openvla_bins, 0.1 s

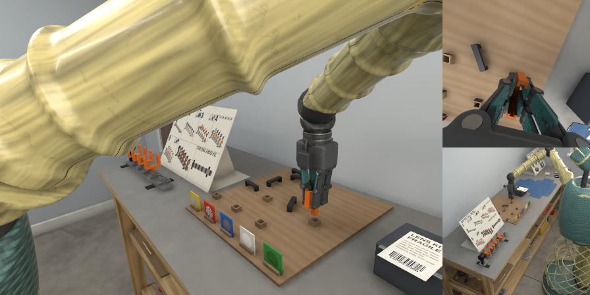R 233 125 680, 8 95 30, 56 21 -80, 13. Base. Camera 1284, -8 -95 -30

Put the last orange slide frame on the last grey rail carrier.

117 117 132 127 127 128 0 128 128 128
